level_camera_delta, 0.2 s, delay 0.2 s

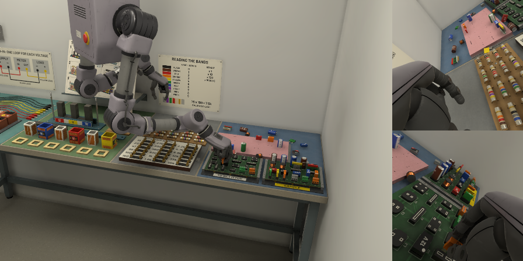R 143 792 1421, 14 99 3, 97 -13 -22, 0, tips 15 39 123, 21 54 125, 5 54 125, -12 43 56, -28 40 51. L -163 687 1873, 0 100 0, -100 0 1, 23, tips 15 -20 124, 23 -72 126, 5 -43 74, -11 -40 66, -27 -38 59. Base. Camera 844, 1 42 91, 100 -3 0

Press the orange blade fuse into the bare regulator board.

R500510501500500500500t506537479i498474485m500481488r500500500l500500500 L500500500500500500501t500500500i500500500m500500500r500500500l500500500 B500500500
